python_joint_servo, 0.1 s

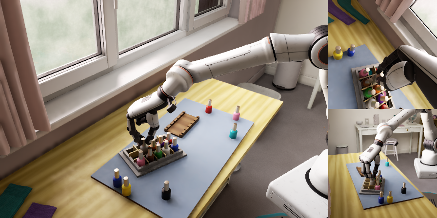R joints -45 22 93 -9 35 -10, 523 497 102, -3 -4 -100, 70 71 -5, 4, tips 21 52 176, 34 78 178, 8 76 177, -15 61 80, -31 60 72. Torso joints 345. Camera -210 923 782, 69 -48 -54, -55 -83 3
arm.servo_j([-0.787, 0.383, 1.626, -0.153, 0.619, -0.168])
arm.gripper.move(0.004)
arm.move_thumb(0.021, 0.052, 0.176)
arm.move_index(0.034, 0.078, 0.178)
arm.move_middle(0.008, 0.076, 0.177)
arm.move_ring(-0.015, 0.061, 0.080)
arm.move_little(-0.031, 0.060, 0.072)
torso.move(0.345)

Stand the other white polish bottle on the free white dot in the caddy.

arm.servo_j([-0.785, 0.368, 1.670, -0.125, 0.556, -0.159])
arm.gripper.move(0.000)
arm.move_thumb(0.024, 0.065, 0.172)
arm.move_index(0.031, 0.067, 0.174)
arm.move_middle(0.008, 0.072, 0.175)
arm.move_ring(-0.015, 0.062, 0.079)
arm.move_little(-0.030, 0.060, 0.072)
